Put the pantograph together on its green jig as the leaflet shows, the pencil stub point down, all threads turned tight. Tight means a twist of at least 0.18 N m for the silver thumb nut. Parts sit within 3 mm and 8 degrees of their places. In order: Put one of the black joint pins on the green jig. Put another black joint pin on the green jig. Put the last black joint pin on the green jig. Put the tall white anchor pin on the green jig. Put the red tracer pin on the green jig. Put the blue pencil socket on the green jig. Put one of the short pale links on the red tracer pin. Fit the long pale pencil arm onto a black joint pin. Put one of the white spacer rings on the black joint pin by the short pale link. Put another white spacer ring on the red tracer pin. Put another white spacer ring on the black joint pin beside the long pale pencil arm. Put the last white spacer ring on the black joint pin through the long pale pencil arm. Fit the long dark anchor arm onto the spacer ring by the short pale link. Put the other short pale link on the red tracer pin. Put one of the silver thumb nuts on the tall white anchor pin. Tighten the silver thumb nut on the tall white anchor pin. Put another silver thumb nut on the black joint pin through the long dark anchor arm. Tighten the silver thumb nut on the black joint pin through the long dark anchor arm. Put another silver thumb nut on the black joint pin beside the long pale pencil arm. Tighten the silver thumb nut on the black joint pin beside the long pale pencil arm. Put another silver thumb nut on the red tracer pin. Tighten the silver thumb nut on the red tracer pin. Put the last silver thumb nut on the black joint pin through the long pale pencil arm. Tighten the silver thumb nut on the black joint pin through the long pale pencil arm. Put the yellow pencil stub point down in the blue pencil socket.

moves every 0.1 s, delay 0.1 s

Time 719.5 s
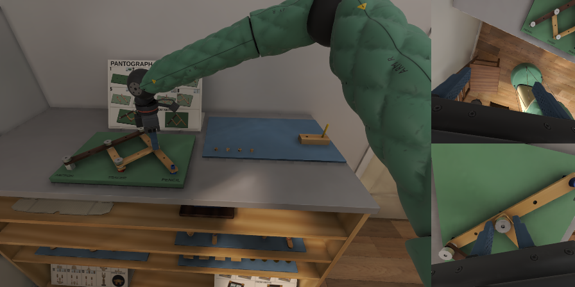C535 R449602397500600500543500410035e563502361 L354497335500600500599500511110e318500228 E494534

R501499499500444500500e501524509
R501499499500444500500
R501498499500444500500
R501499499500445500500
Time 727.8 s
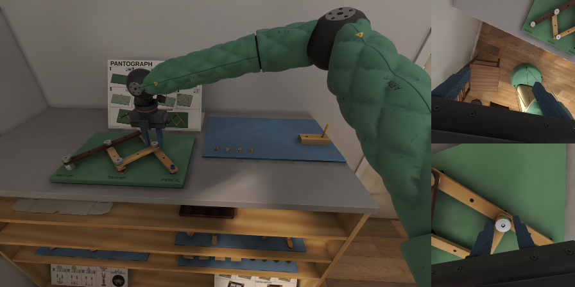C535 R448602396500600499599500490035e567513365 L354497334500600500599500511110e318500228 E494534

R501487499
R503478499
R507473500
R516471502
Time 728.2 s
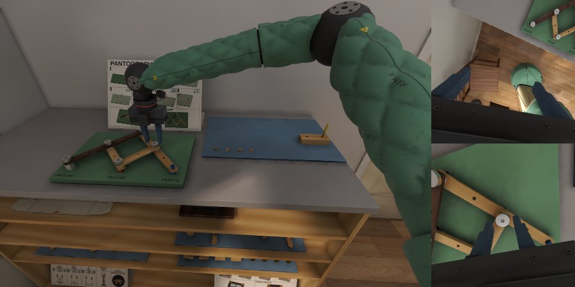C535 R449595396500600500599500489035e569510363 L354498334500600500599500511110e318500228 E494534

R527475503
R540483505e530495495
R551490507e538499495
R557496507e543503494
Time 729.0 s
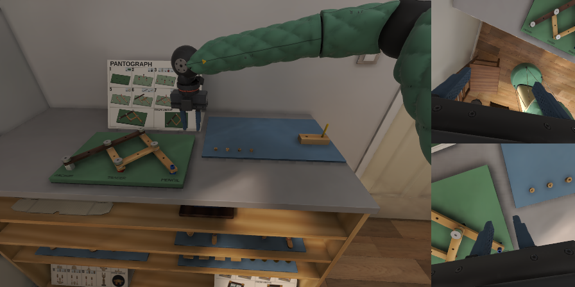C535 R484588401500600500599500489035e598506357 L354497335500600500599500511110e318500228 E494534

R560498507e543508487
R558499507e540509486
R559499508e540510484
R560499508e540509482
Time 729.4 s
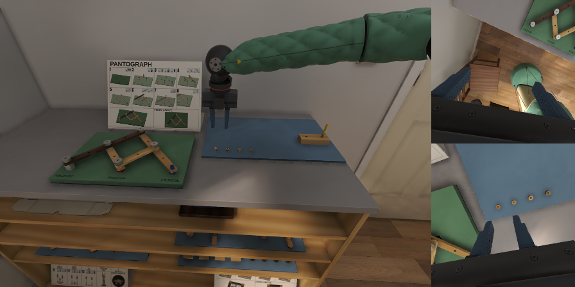C535 R509588405500600500599500489035e618508350 L354497335500600500599500511110e317500228 E494534

R559498508e537510482
R560498508e537511481
R560499507e535511480
R559499507500500500500e533511480
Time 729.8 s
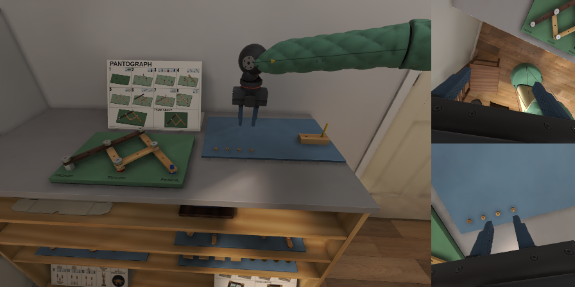C535 R533588408500600500599500489035e636512341 L353497335500600500599500511110e317500228 E494534

R559500507e531513480
R559499508e529511479
R558499508
R559498508
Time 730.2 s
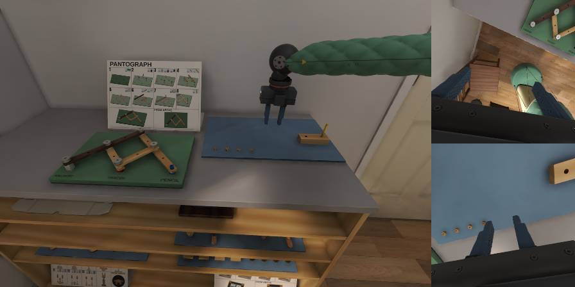C535 R557588412500600500599500489035e650516330 L353497335500600500599500511110e317500228 E494534

R559499507
R561499507e522511480
R560499507e519511482
R558499508e517510483
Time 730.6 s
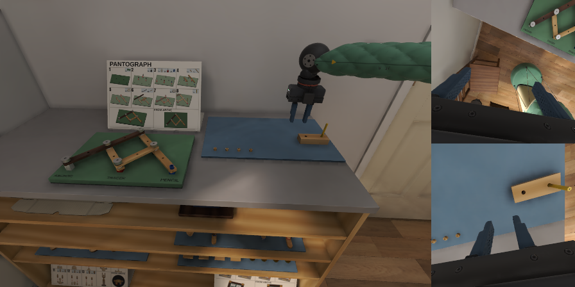C535 R584588415500600500599500489035e664522317 L353497335500600500599500511110e317501228 E494534

R555500507e514509485
R549501507
R539502505
R526503503
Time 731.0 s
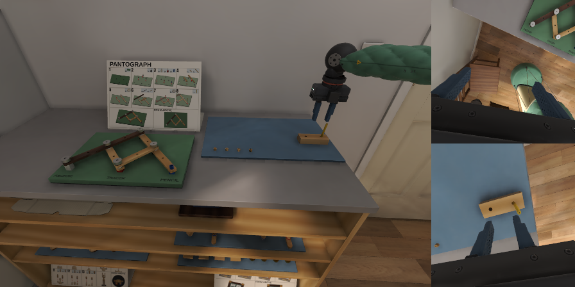C535 R602589418500600500599500489035e669525311 L353497335500600500599500511110e316500228 E494534

R513503501
R506501500
R502499499
hold
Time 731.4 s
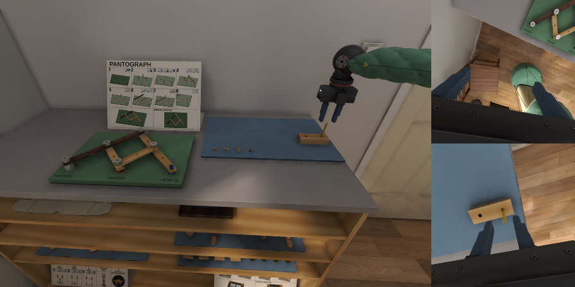C535 R607590419500600500599500489035e671527309 L353497335500600500599500511110e316500228 E494534

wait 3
R500499499
R499499499
hold
R500499499
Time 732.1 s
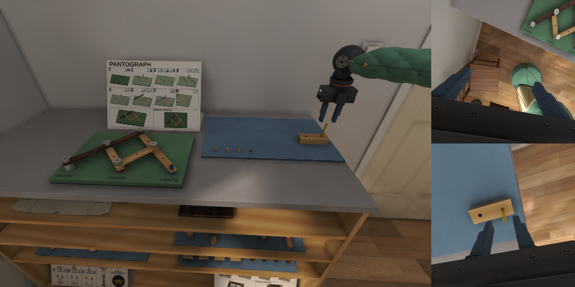C535 R607590419500600500599500489035e671527309 L353497335500600500599500511110e317500228 E494534

hold
hold
R501503498500500500485
R501508498
R502515498
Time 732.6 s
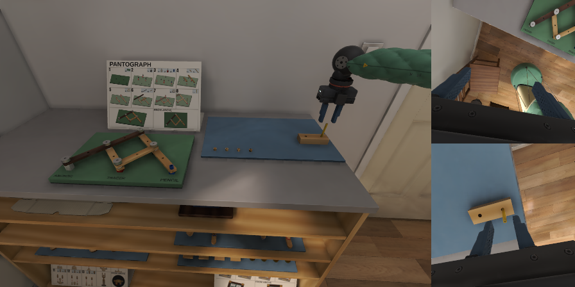C535 R607591419500600500599500489035e671528309 L353497335500600500599500511110e317500228 E494534

R502518499
R502517499
R501510499
R500504499
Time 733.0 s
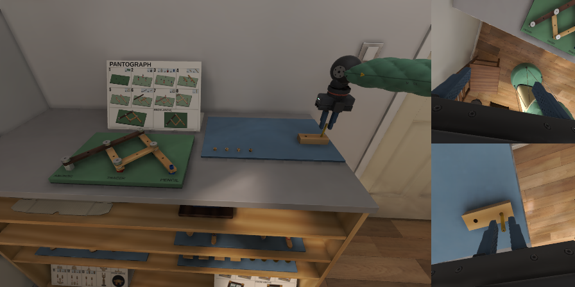C535 R608598418500600500599500489020e672530309 L353497335500600500599500511110e316500228 E494534

hold
hold
R500499499
R500499499500500500480
hold
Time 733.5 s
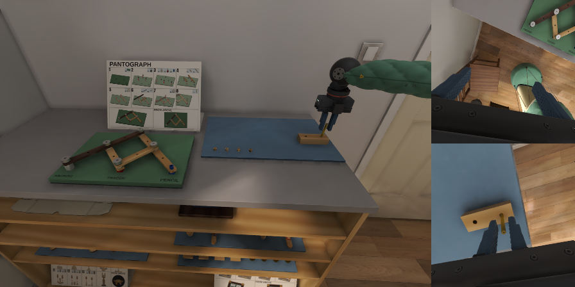C535 R608599419500600500599500489020e672531310 L353497335500600500599500511110e317500228 E494534

hold
hold
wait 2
R501494499e496495504
R500488499e495493505
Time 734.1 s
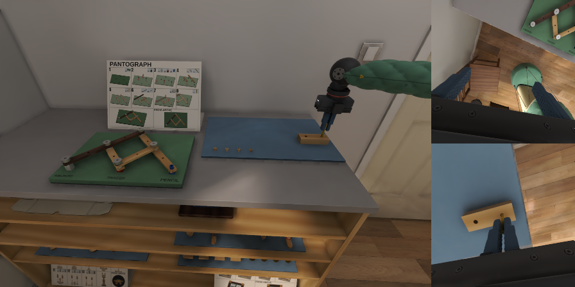C535 R608599419500600500599500489006e672530309 L353497335500600500599500511110e317500228 E494534

R500478499e496492503
R499471498500501500500e496491503
R493468496e495491504
R484469494500500500500e493489506
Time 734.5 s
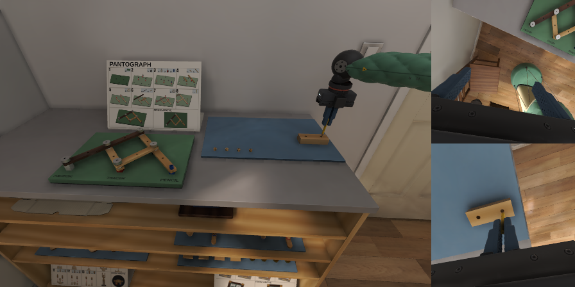C535 R607592418500600500599500489006e672528309 L353497335500600500599500511110e316501228 E494534

R472477490e490489510
R462485486e488490513
R453493482e486489515
R448496481e484489517
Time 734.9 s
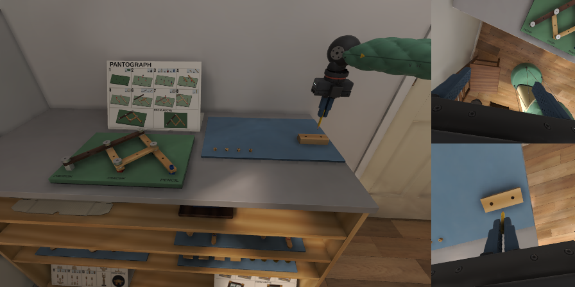C535 R597583415500600500599500488006e669524311 L353497335500600500599500511110e316500228 E494534

R446498480e482490520
R446499480e480489521
R447499480
R447499480
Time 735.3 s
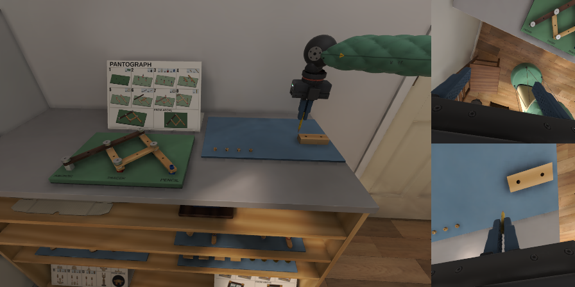C535 R575582407500600500599500489006e664519317 L353497335500600500599500511110e317500228 E494534

R447499480
R448499480e473488524
R448499480e470486524
R447498480e468487525
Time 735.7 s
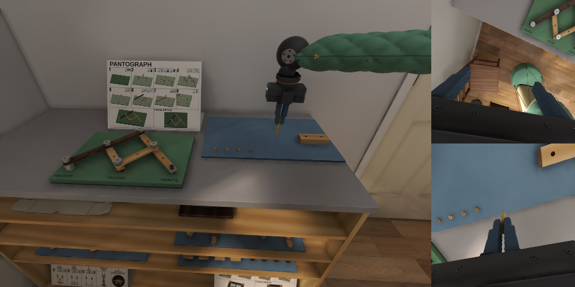C535 R553582400500600500599500488006e655514325 L353498335500600500599500511110e317500228 E494534

R449499481e467490525
R449499481e465490525
R448499480e462490526
R447498480e459490526
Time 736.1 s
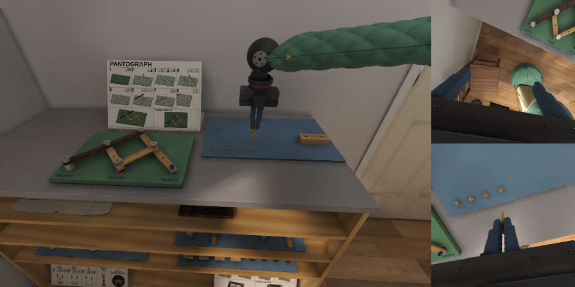C535 R531582392500600500599500488006e642508334 L353497335500600500599500511110e317500228 E494534

R447499480e458490524
R447499480e455491524
R448498481e455491522
R448498480
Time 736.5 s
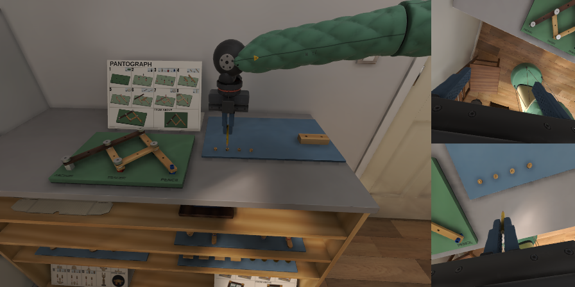C535 R506582383500600500599500488006e622502345 L353498335500600500599500511110e317500228 E494534

R447499480
R447499480
R450500481e450495517
R452501482
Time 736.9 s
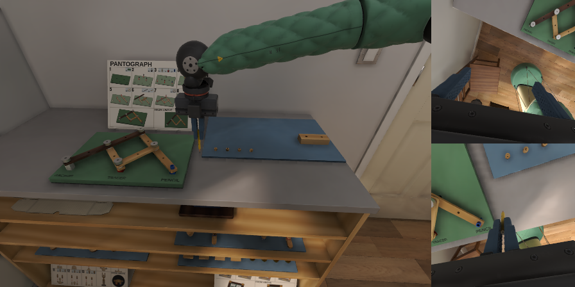C535 R484582376500600500599500489006e602498352 L354498335500600500599500511110e318500228 E494534

R461503485
R471505488
R484505493
R493504496
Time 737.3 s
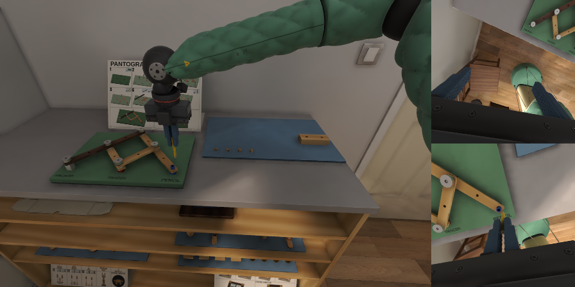C535 R470584371500600500599500489006e592498355 L354498335500600500599500511110e318500228 E494534

R499503498
hold
hold
R500498499
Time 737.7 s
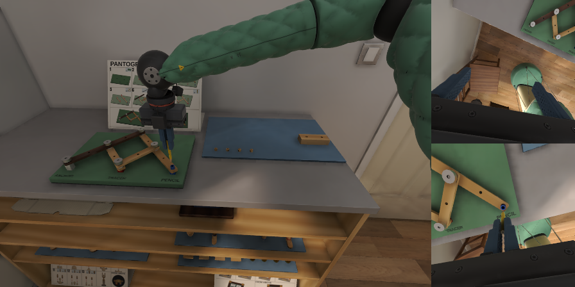C535 R467586370500600500599500489006e590498356 L354498335500600500599500511110e318500228 E494534

hold
R501499499
R502501500
R502503500
